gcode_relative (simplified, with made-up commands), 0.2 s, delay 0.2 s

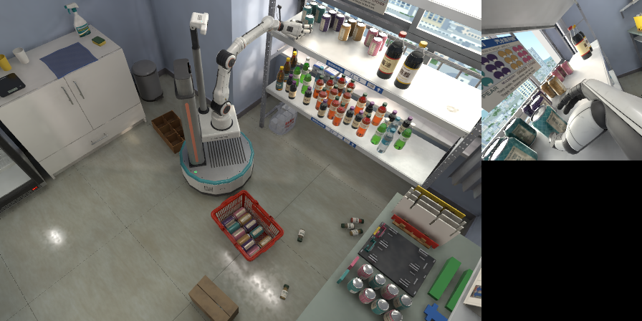R 726 321 1145, 78 56 -30, 58 -81 0, 59, tips 22 26 177, 34 107 178, 9 106 178, -14 57 93, -30 55 85. Base. Camera -108 -1609 2333, 11 58 -81, 98 -19 1

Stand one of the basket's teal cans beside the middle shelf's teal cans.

G91 G1 X2.6 Y-0.6 Z-1.5 A-0.7 B0.4 C3.0 S46.0
M100 (thumb) 0.1 1.7 -1.0
M100 (index) 0.2 -1.0 -1.0
M100 (middle) 0.0 -1.1 -1.0
